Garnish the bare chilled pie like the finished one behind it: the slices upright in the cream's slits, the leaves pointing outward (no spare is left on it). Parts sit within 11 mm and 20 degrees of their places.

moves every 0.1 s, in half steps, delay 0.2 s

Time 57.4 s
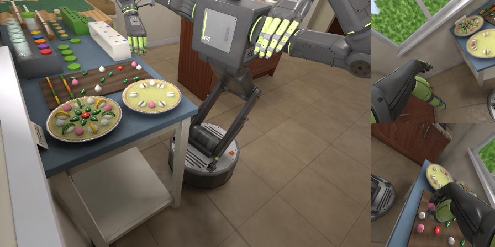C542 R458594461501600499545499411017t515529624i521561625m504561625r488556621l472558610e442549559 L561549383500600500568500573096t515512623i521394624m504394625r487393622l472396602e634550381

B518500500
hold
hold
hold
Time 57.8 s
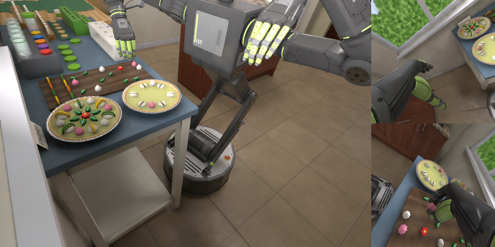C542 R450594452501600499545499411017t515530624i521561625m504562625r488556621l472558610e433550549 L553549374500600500568500573096t515512623i521394624m504394625r487393622l472396602e625550371

hold
hold
hold
hold
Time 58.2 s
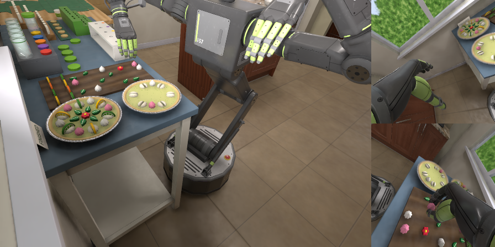C542 R451593454501600498545498411017t515530624i521561625m504562625r488556621l472558610e433549549 L554549376499600500568501573096t515512623i521394624m504394625r487393622l472396602e625550371

hold
hold
R503514506
R503532508498502502500
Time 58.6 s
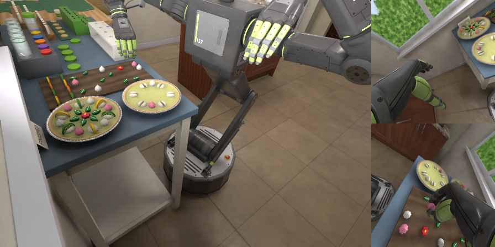C542 R450594453501600499545499411017t515530624i521561625m504562625r488556621l472558610e433549549 L554549375500600500568500573096t515512623i521394624m504394625r487393622l472396602e624550371

R501546506
R500552502498500500500
R500550500
R500542500
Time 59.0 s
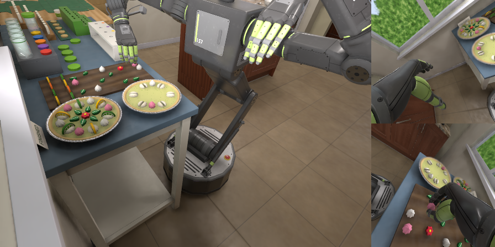C542 R451602454500600498544498410017t515530624i521561625m504562625r488556621l472558610e433552551 L554549375499600500568500573096t515512623i521394624m504394625r487393622l472396602e624550371

R500532500
R502522502
R502514500
R500508500t500506498i500497499m500497499
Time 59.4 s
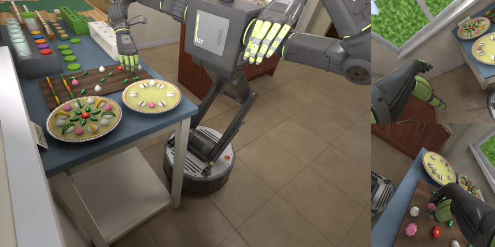C542 R451611454500600498545498410017t515530624i521561625m504562625r488556621l472558610e433554550 L554549375499600500568500573096t515512623i521394624m504394625r487393622l472396602e624550371

Rt500502500i500499500m500499500
Rt500499500i500501500m500501500r500501500l500501500
Rt500497500i500503500m500503500r500504500l500504500
Rt500495500i500505500m500505500r500506500l500506500
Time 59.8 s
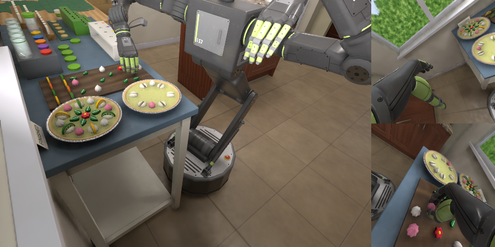C542 R451612454500600498545498411018t515529625i521562625m504562625r488556621l472558610e433555550 L554549375499600500568500573096t515512623i521394624m504394625r487393622l472396602e624550371

R500500500t500493500i500509500m500509500r500514500l500512500
Rt500495500i500507500m500507500l501509500
Rt500498500i500504500m500504500l501508500
Rl500505499
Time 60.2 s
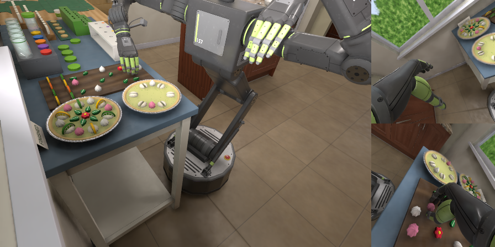C542 R451612454500600497544498410031t515523625i521569625m504569625r487566621l472567610e433555550 L554549375499600500568500573096t515512623i521394624m504394625r487393622l472396602e624550371

hold
hold
Rl500501500
hold
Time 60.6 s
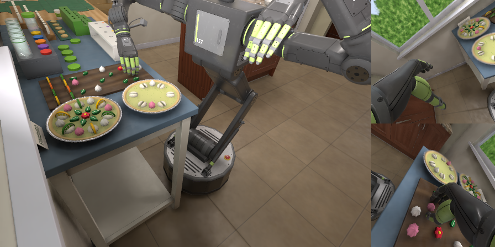C542 R451612454500600497545498410034t515522625i521571625m504571625r487571621l472573609e433555550 L554549375499600500568500573096t515512623i521394624m504394625r487393622l472396602e624550371

hold
hold
R500498502
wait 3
R500490500
R500478500t500498500i500502500m500502500r500503500l500502500
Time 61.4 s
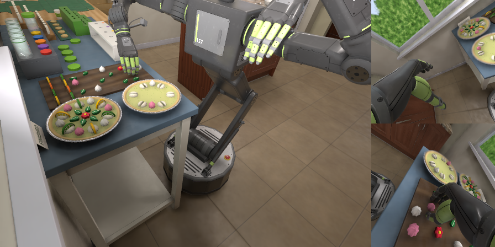C542 R451612454500600497545498410034t515522625i521571625m504571625r487571621l472574609e433555550 L554549375499600500568500573096t515512623i521394624m504394625r487393622l472396602e624550371

R502464502
R502452502t500495500i500506500m500505500r500506500l500505500
R500444500t500492500i500509500m500508500r500508500l500508500
R498442500e502482498
